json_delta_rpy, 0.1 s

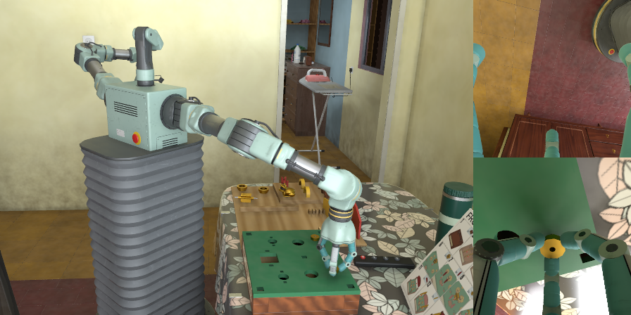R 35 -813 106, 0 2 -100, -10 -99 -2, 20, tips 0 -17 146, 16 10 145, -16 9 146. L 361 502 338, 0 0 -100, 0 -100 0, 142, tips 0 82 147, 71 -41 147, -71 -41 147. Base. Camera -886 -1298 737, 70 65 -30, 68 -73 1

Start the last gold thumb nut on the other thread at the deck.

{"right": {"position": {"x": 0.1, "y": 0.4, "z": -0.1}, "rotation": {"roll": -0.1, "pitch": 0.2, "yaw": -1.8}, "grip": 0.04}}
